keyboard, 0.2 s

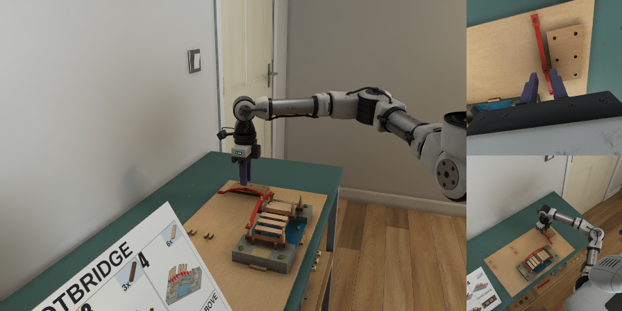R 27 456 1014, 0 100 0, 36 0 93, 25. Base. Camera 529, -1 35 94, 100 3 0

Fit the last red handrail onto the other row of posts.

> f5 e1
